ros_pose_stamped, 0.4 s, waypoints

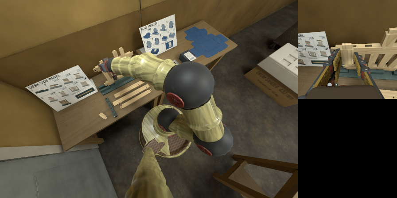R 630 85 374, 78 8 -62, 0 -99 -13, 33. Base. Camera 19 155 955, 30 -25 -92, -63 -77 0
pose: {position: {x: 0.6296, y: 0.0849, z: 0.3742}, orientation: {x: -0.899, y: 0.030, z: -0.433, w: 0.060}}
gripper: {position: 0.0330}
base: {forward: 0.0000, left: 0.0000, turn_left: 0.000}

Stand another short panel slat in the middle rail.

pose: {position: {x: 0.6751, y: 0.0170, z: 0.4140}, orientation: {x: -0.839, y: 0.046, z: -0.541, w: -0.031}}
gripper: {position: 0.0241}
base: {forward: 0.0000, left: 0.0001, turn_left: 0.000}
